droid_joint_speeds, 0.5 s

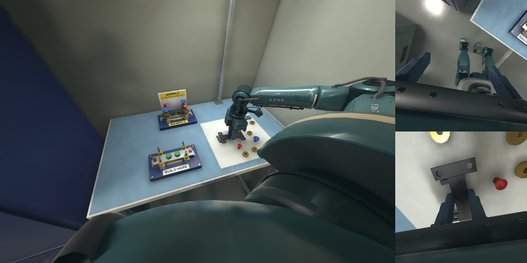R joints 55 86 -72 112 -99 76 -39, 356 -420 20, 0 0 -100, -92 39 0, 27. L joints 148 55 -109 121 -48 100 -116, 300 217 337, 0 0 -100, 0 -100 0, 110. Torso joints 451. Base. Head -34 46. Camera 96 -46 477, 58 -40 -71, -57 -82 0

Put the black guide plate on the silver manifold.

[0.14, -0.03, 0.16, 0.15, 0.10, 0.29, 0.14, 1.00, 0.00, 0.00, 0.00, 0.00, 0.00, 0.00, 0.00, 0.00, 0.000, 0.000, 0.000, 0.000, 0.00, 0.00]
